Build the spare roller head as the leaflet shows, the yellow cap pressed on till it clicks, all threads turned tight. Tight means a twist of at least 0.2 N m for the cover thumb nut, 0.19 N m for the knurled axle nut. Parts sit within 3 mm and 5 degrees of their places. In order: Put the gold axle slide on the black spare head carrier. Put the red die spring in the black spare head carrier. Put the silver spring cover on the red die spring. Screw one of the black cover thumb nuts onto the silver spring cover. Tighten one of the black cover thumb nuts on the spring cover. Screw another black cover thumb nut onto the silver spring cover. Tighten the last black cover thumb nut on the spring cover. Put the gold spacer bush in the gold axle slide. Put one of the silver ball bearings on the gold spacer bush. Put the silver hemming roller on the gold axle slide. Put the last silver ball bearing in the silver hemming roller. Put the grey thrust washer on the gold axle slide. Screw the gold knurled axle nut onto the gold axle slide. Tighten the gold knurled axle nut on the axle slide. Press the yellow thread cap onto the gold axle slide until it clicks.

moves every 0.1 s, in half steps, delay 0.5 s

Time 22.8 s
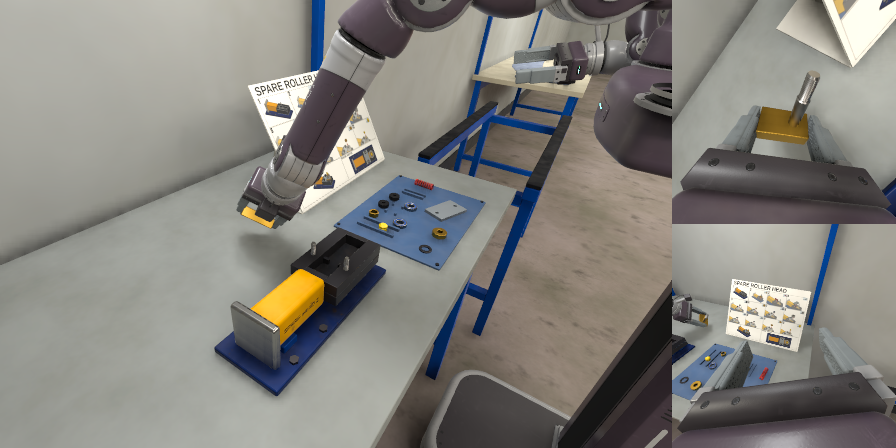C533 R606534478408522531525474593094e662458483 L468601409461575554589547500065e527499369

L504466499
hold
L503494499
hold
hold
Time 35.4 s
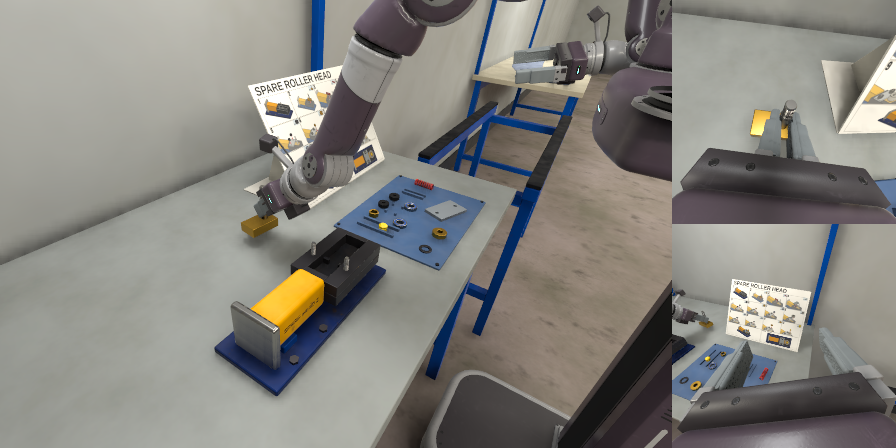C533 R605534478408522531525474593094e662458482 L472597410446567551569500573014e531498373

L593482438500494500500
L584492443502494501500
L557502461
L528508480499498502500
Re499500502 L511508493e527512497
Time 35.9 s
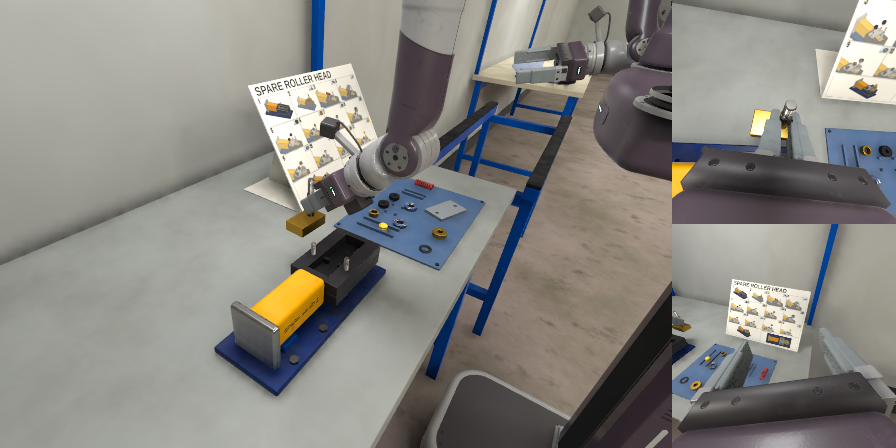C533 R606534478408522531526474593094e662458482 L497585392442567547563500578014e536478365

L503506499
L500502500
L503500499
hold
hold
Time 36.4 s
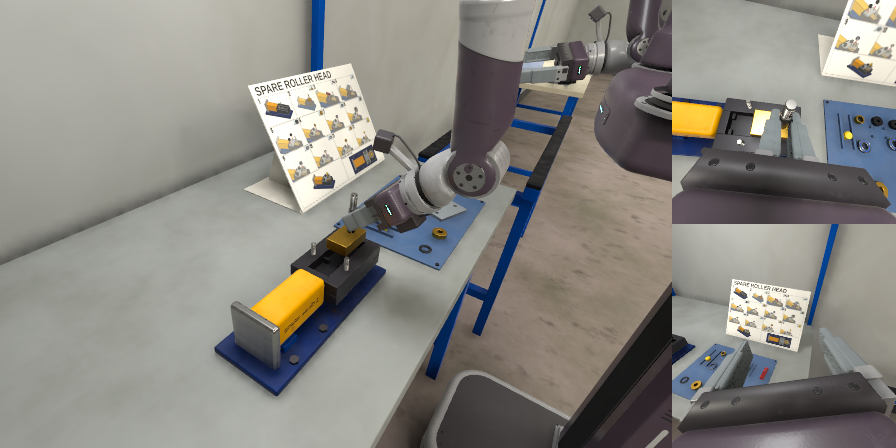C533 R606534477408522531526474593094e662458482 L513585382441567545560500580014e545477355

hold
hold
hold
hold
L500498500
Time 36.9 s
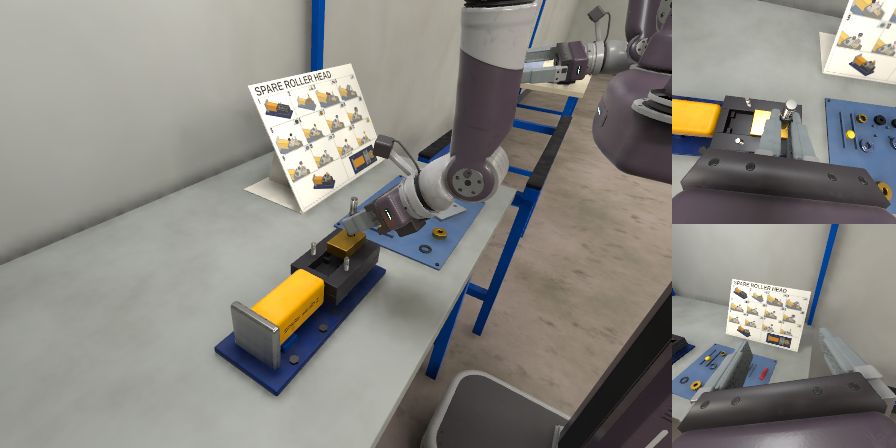C533 R606534478408522531525474593094e662458482 L513587382441567545560500580014e547479355

L501500504501498503500
L500502506
L501504503
L503506499
L504506501
L505504504
L506504502
L504506501
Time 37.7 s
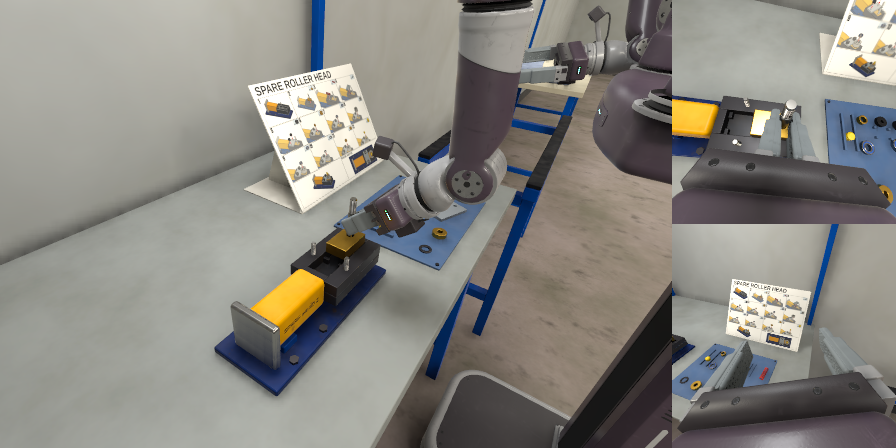C533 R606534478408522531526474593094e662458482 L513588383440566544559500580014e547480356

L504508499
L503506499
L503506499
L503506499
hold
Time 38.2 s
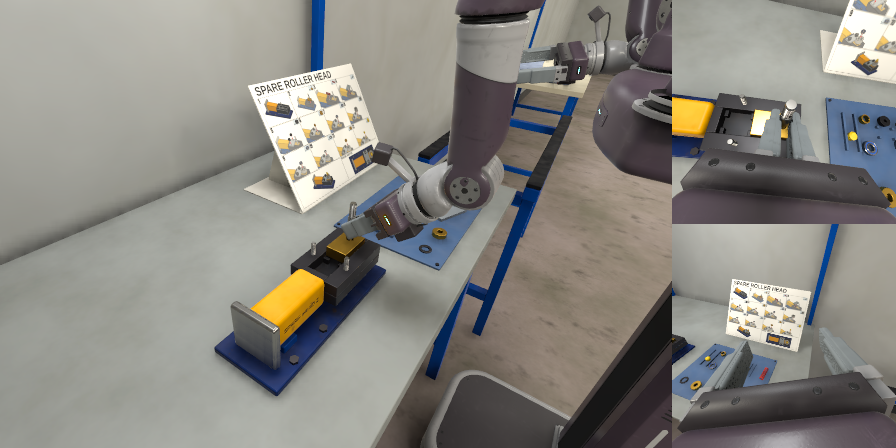C533 R606534478408522531526474593094e662458482 L513590383440566544559500580014e547483357

L503496499
hold
hold
hold
hold
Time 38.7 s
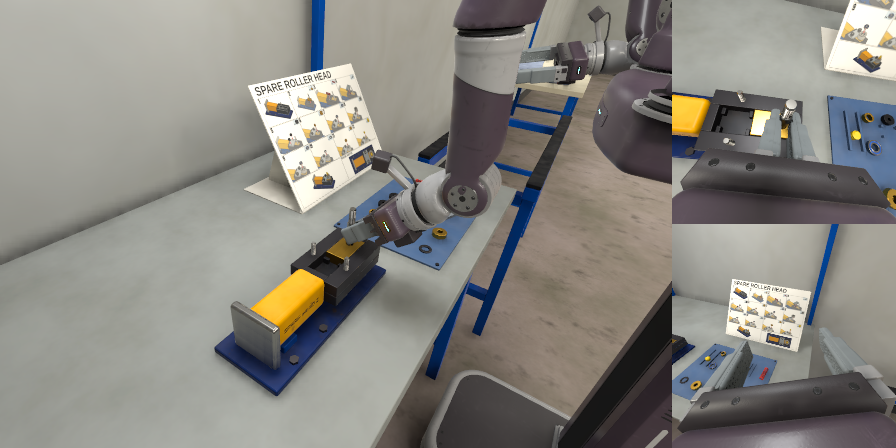C533 R606534478408522531526474593094e662458482 L513593384440566545559500580014e547486357

hold
L503498499500500500515
hold
L503498499
hold
L501490498e513492500
L501474498e523476500
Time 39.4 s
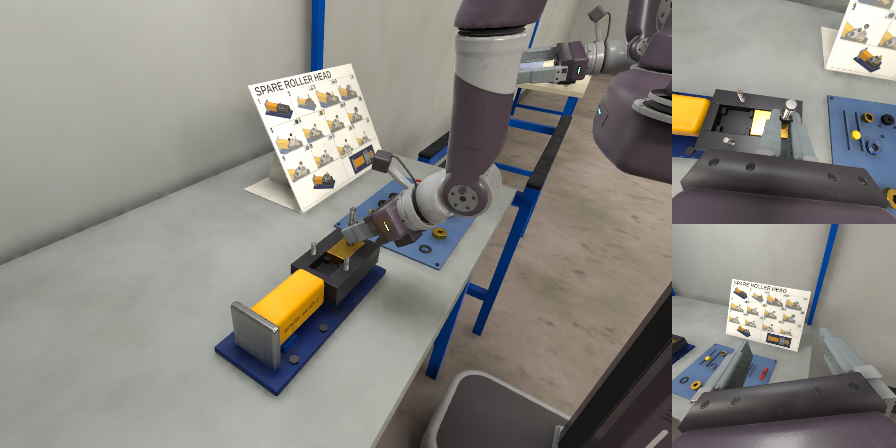C533 R606534478408522531526474593094e662458482 L513593384440566544559500580014e547485357

L502452501e536456500
Re502502501 L502430501e549436499
L506424502500502500500
L508436507500506500500e550444497
L517462530497520497500e541464504
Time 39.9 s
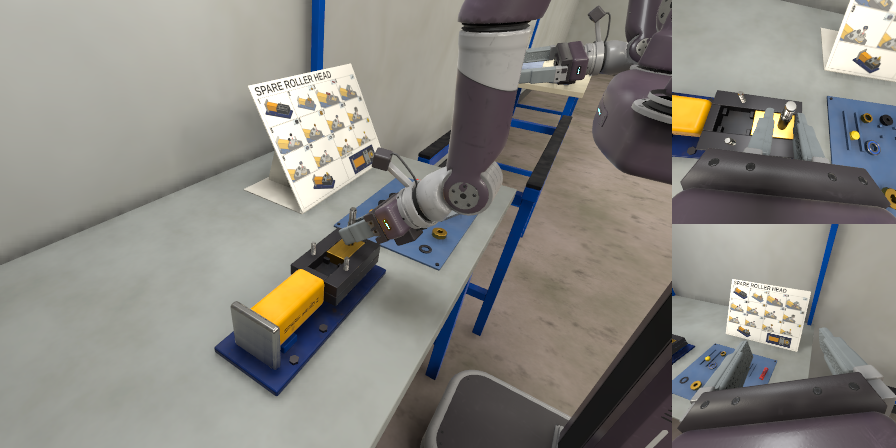C533 R606534478408522531526474593094e662458482 L513591383440566544559500580029e549484357

Re501498498 L537490567494546494500e507482517
L550508591489568490500
L555518594485578488500
L553520587482580491500
L552520580479582493500
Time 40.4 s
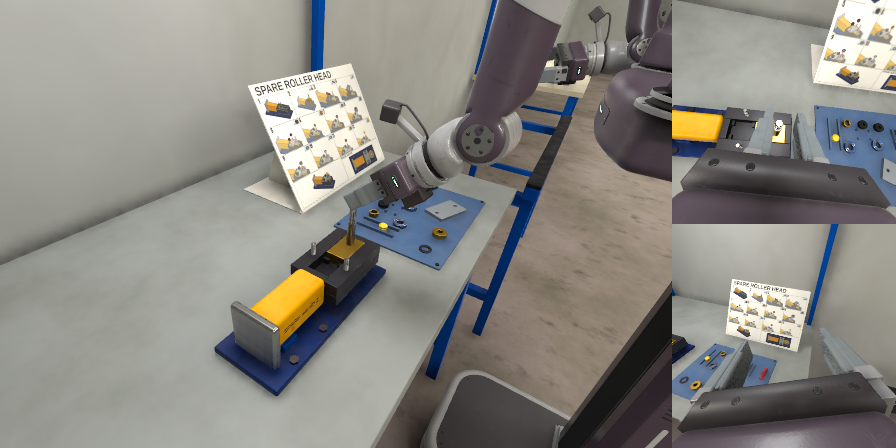C533 R606534478408522531526474593094e662458482 L515574385441567546562501578029e561469357

L549520577479582494500
L548520573477580498500
L547520570475578504500
L543520569476578508500
L543520569479578511500
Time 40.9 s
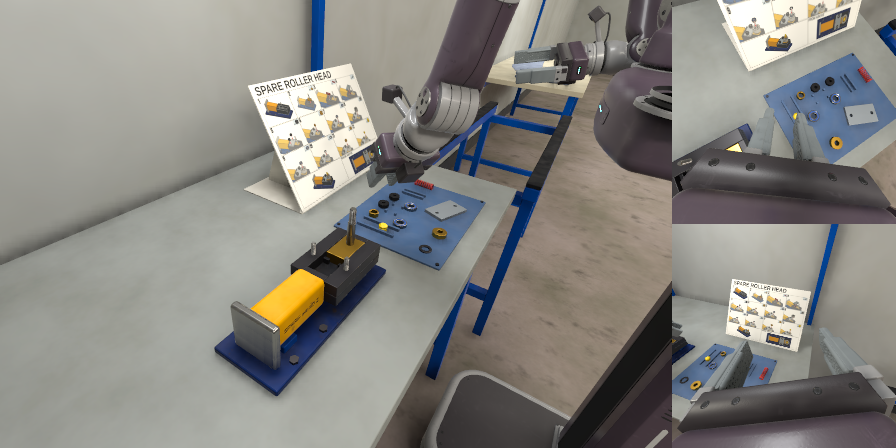C533 R606534478408522531526474593094e662458482 L530578411490579560599501515029e555466369

L544520567480578514500
L544518567481578517500
L544520567484578520500
L544522567490578522500
L543524569494578523500
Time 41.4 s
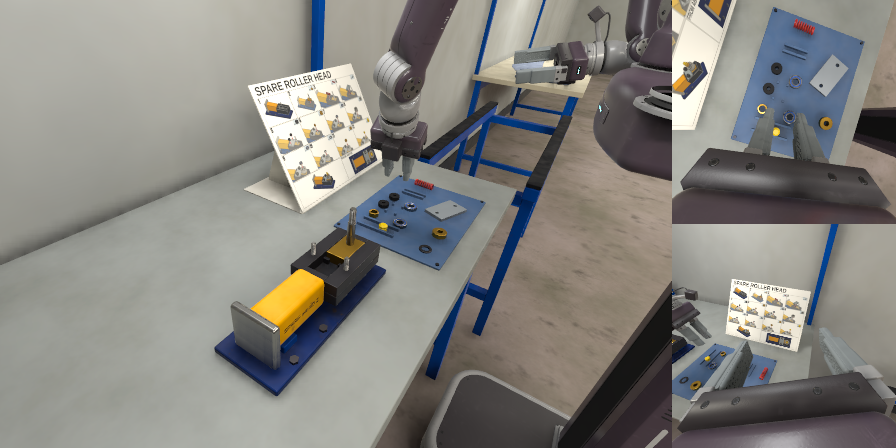C533 R606534478408522531526474593094e662458482 L540584429521590537586501449029e552468388

L546526572496578522500
L549528577501578522500
L550532580503576520500
L551540582507574517500
L545540569507562511500
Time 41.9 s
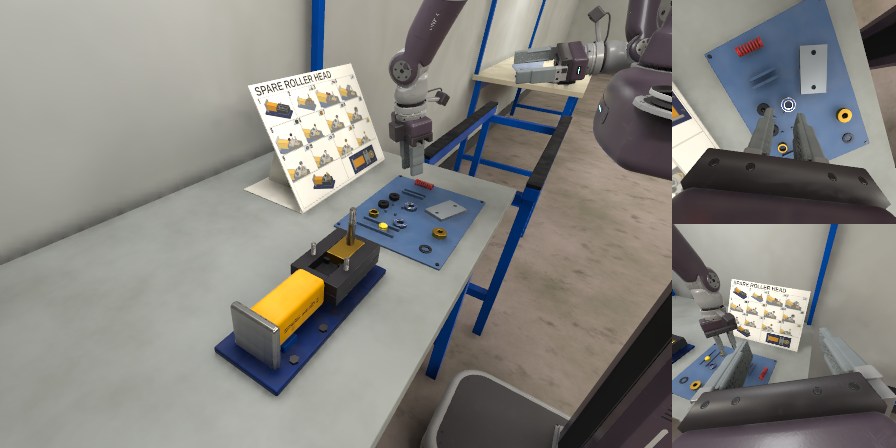C533 R606534478408522531526474593094e662458482 L552590448519598506527500404029e562475411

L529530544504538506500
L514520520504518501500
L502512505504508499500
L499508497
hold
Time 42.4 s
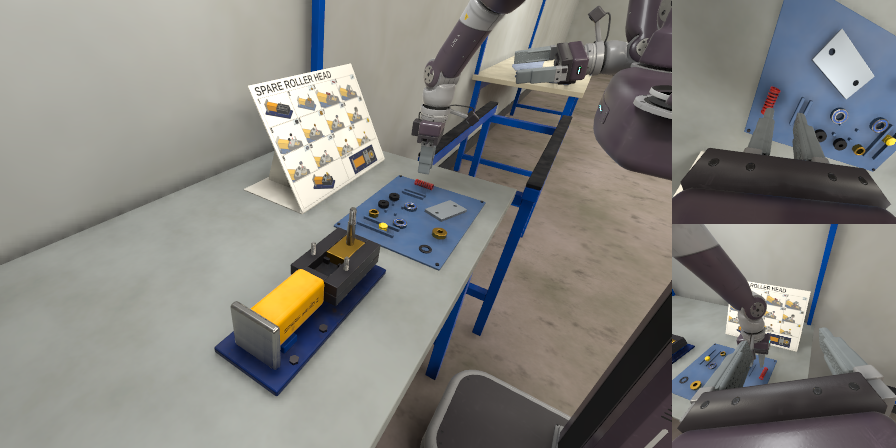C533 R606534478408522531526474593094e662458482 L566600470502600498456499410029e579489426

L501502496
hold
hold
hold
hold
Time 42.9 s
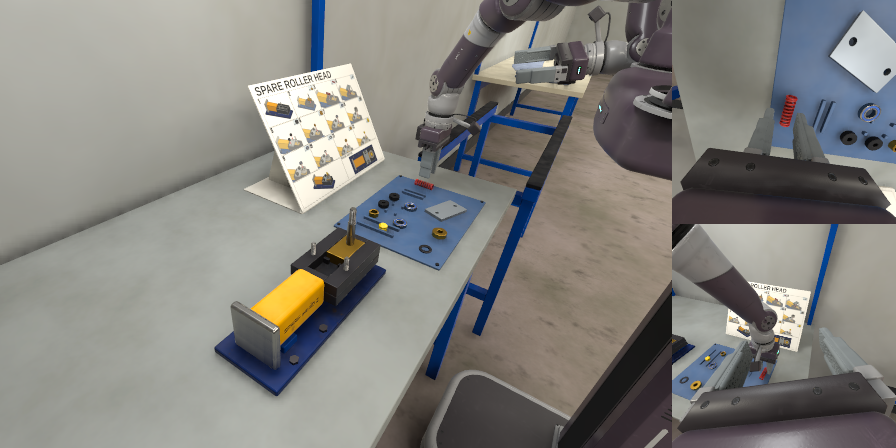C533 R606534478408522531526474593094e662458482 L569605475500600500443500418029e583498428

hold
L499498497
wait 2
L496508492500502500500
L493520489500506500500
L495526492500506500500
L499528496
L501520498
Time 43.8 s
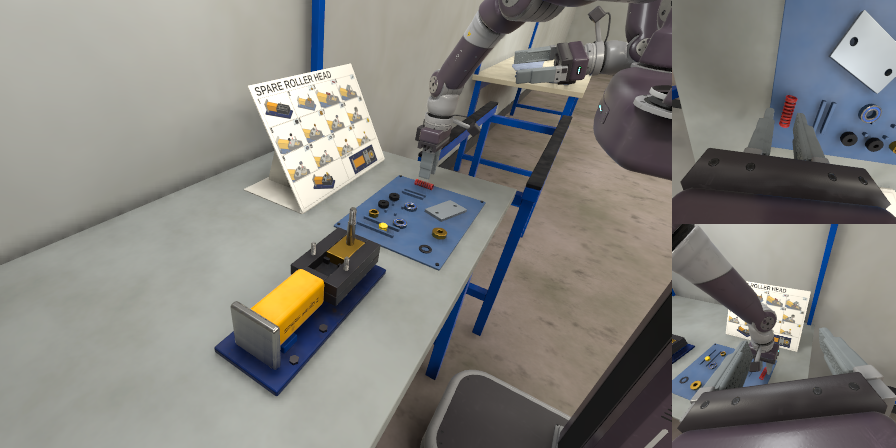C533 R606534478408522531526474593094e662458482 L568605475500600500444500417029e582498428

L501510498
hold
hold
hold
hold
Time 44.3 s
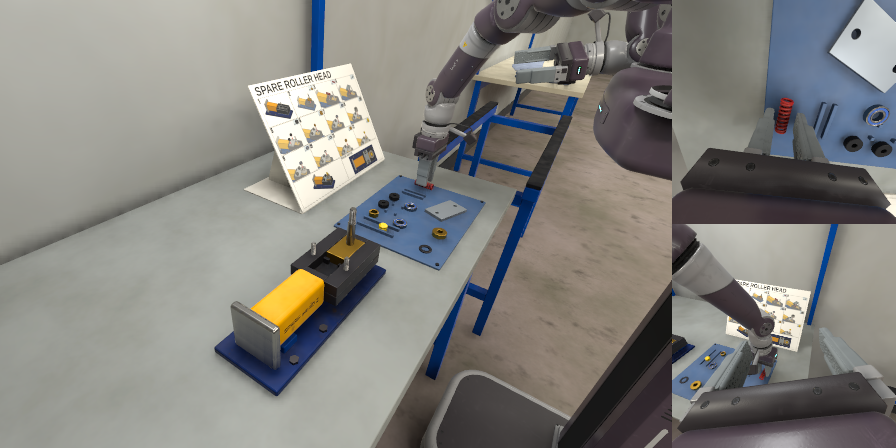C533 R606534478408522531526474593094e662458482 L567611474500600500441500419029e582503428

L501498498500500500471
hold
hold
hold
hold
hold
